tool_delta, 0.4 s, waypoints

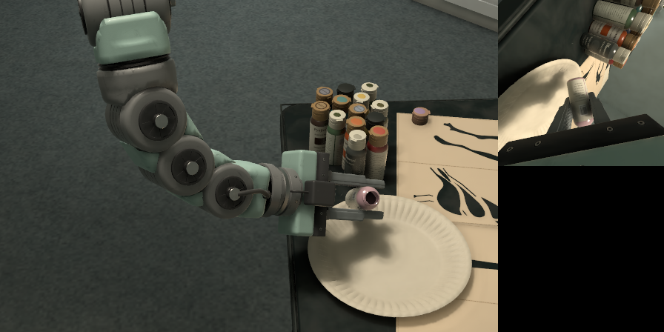R 157 656 670, 85 42 31, 8 -69 72, 32. Camera 1436, -2 66 75, 100 3 0

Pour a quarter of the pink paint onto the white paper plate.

R502500502500500509495
